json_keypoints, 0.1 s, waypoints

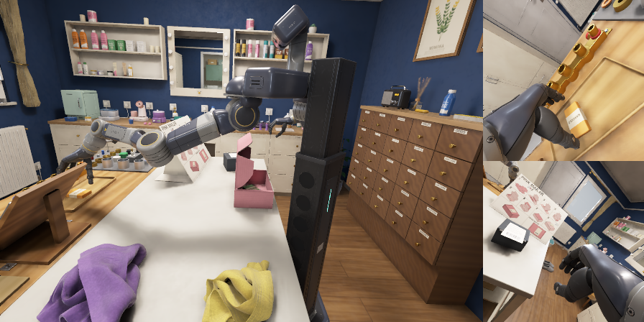R 389 -392 973, 32 27 -91, 69 58 42, 28, tips 15 26 124, 21 69 125, 4 68 125, -12 69 121, -28 71 109. L 577 622 864, -15 19 -97, -77 -63 0, 87, tips 15 5 125, 21 -95 127, 4 -98 125, -12 -99 122, -27 -98 106. Base. Camera -460 750 1251, 67 -68 -32, -70 -71 5
{"right": {"points": [350.3, -424.4, 1082.0, 372.7, -405.8, 963.2, 405.8, -377.9, 983.3], "thumb": [15.1, 25.6, 124.0], "index": [20.9, 68.8, 125.0], "middle": [4.1, 67.9, 124.9], "ring": [-12.2, 68.5, 121.2], "little": [-27.7, 71.1, 109.2]}, "left": {"points": [595.2, 599.5, 980.9, 535.8, 588.1, 864.3, 618.3, 655.7, 864.5], "thumb": [14.8, 5.1, 124.8], "index": [20.5, -94.6, 127.3], "middle": [3.9, -98.4, 125.4], "ring": [-12.5, -99.0, 121.8], "little": [-27.4, -97.7, 105.8]}, "base": [0.0, 0.0, 0.000]}

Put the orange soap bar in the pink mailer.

{"right": {"points": [350.1, -424.3, 1082.2, 372.4, -405.7, 963.3, 405.7, -377.7, 983.5], "thumb": [15.0, 25.7, 124.0], "index": [21.0, 69.6, 124.8], "ring": [-12.2, 68.3, 121.5], "little": [-27.8, 70.1, 109.0]}, "left": {"points": [595.7, 602.7, 947.1, 536.8, 591.2, 830.4, 618.6, 659.0, 830.8], "thumb": [14.8, 3.6, 124.8], "index": [21.4, -99.5, 125.4], "middle": [3.9, -97.5, 125.4], "ring": [-12.5, -97.3, 121.8], "little": [-27.5, -97.4, 105.5]}, "base": [0.2, -0.2, -0.001]}
